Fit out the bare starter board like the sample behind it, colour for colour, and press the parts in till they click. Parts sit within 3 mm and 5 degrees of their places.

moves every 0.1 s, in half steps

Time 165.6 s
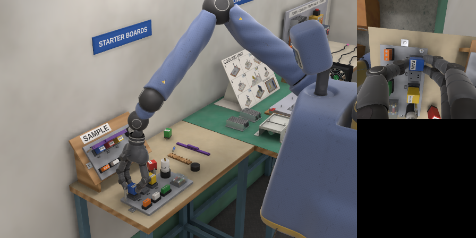C526 R451752613489598486421500561028t500474675i515525677m485524677e535597676

R501518497
R503522497
R503526497i500473489m500471489e483528511
R501530497e480536519
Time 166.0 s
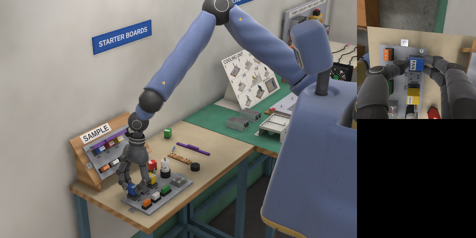C526 R451753613488598486421499561028t500474675i515525677m485524677e534599677

R501534497e479540522
R501528497e482530514
hold
hold
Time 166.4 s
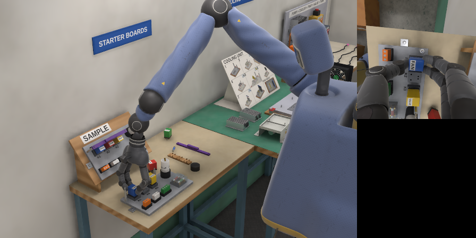C526 R451754613488598486421499561027t500474675i515524676m485524676e533601679

hold
R501516497
R501504497500500500500
R501498497
R501492497
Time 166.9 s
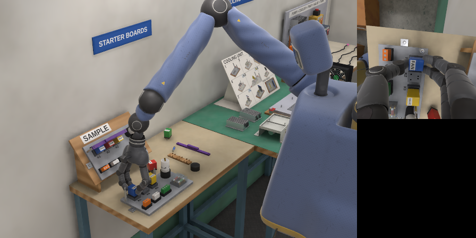C526 R451754613488598486421499561028t500473675i515524677m485524677e534601680

R501492497
R501492497
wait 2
R501496497t500519493i500486495m500485495
R501498497t500499500i500499500m500499500
Rt500498500i500501500m500501500
Rt500498500i500502500m500502500
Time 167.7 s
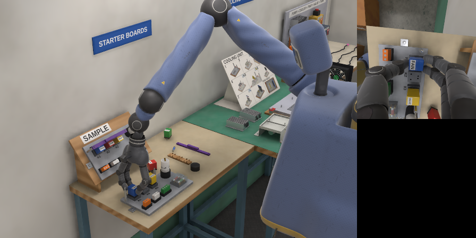C526 R451753613488598486421499561032t500471676i515526677m485525678e534601680

Rt500498500i500502500m500502500
hold
Rm500501500
Rt500501500
R504490500
R505474502
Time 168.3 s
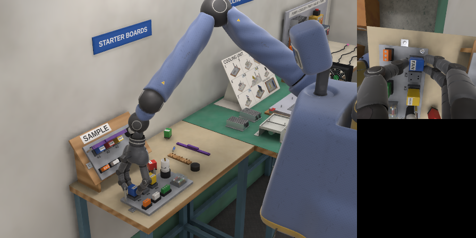C526 R452753613488598486421500561035t500470676i515528677m485528678e534600680

R508454508500504500500
R513440514501510497500
R518438527500526496500t500496500i500505500m500505500
R519450540500546496500t500495500m500506500
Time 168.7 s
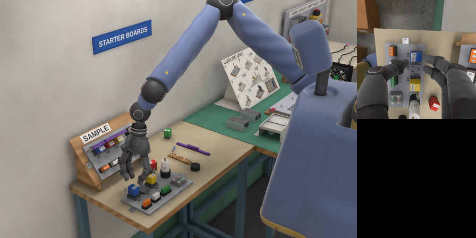C526 R454742616488598487427500568036t500470676i515529677m485528678e540594683

R523466553500566494500i500505500
R525476563500580494500t500497501i500503501e527496547
R527484569500590496500e525500550
R526488572499594498500e522506552
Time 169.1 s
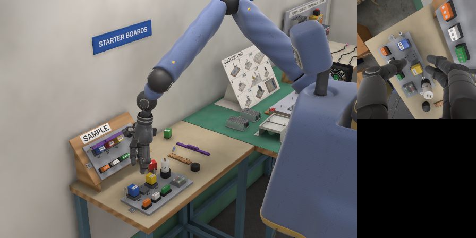C526 R458737629486599493473503596046t500465676i515534678m485533678e547592693

R528492571497596499500m500501500e520510552
R528496571497598499500
R527500569498596501500
R525502570497594503500
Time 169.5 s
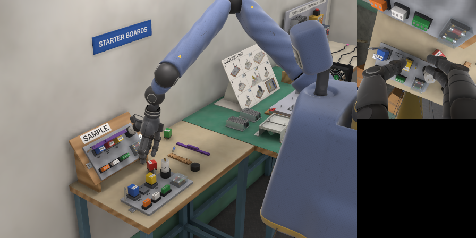C526 R464736645484599501541506591047t500465677i515534678m485534678e552595705

R523506564498588505500e513516542
R520512559499578507500e510516533
R515522546499560507500e502520525
R510534533500542504500e492528523
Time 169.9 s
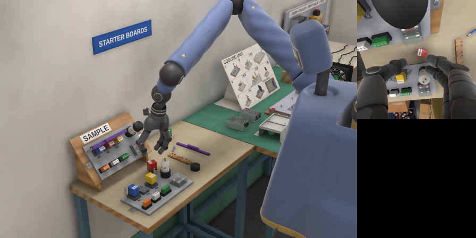C526 R468739658482598508582511556047t500465677i515534678m485534678e554598714

R502538521501526502500
R498536512
R497524503
hold
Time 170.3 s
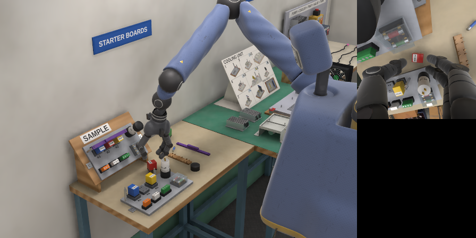C526 R468746662482598510588511546047t500465677i515534678m485534678e552603716

hold
hold
R501498497
R501502497
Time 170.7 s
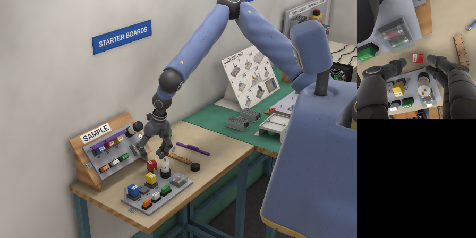C526 R468746662482598510588511546047t500465677i515534678m485534678e552603716

R499512498
R499524498500502500500
R498536501
R497542503
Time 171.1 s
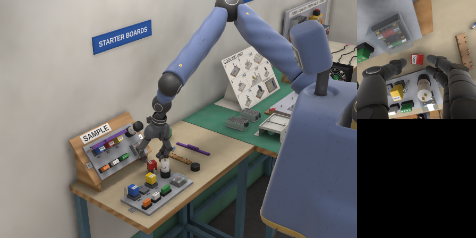C526 R468751662483598510588511545047t500465677i515534678m485534678e549606716

R497536503
R499524503e489516505
R500510500e494508502
Re498504501
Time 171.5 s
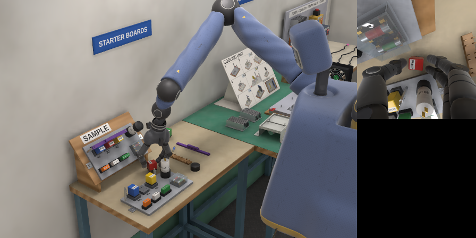C526 R467757663482598510588511545047t500465677i515534678m485534678e547609717

hold
R501498497t500505500i500494500m500496501
hold
Rt500505500m500495500
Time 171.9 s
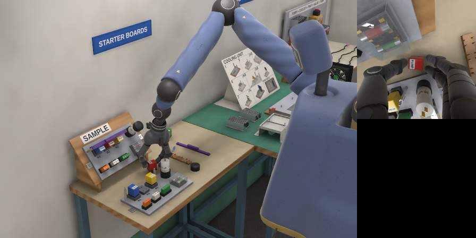C526 R467757663482598510588511545040t500468677i515530678m485532678e547609717

Rt500505500i500494500m500494500
Rt500505500i500494500m500494500
Rt500505500i500494500m500495500
Rt500502499i500499499m500499499
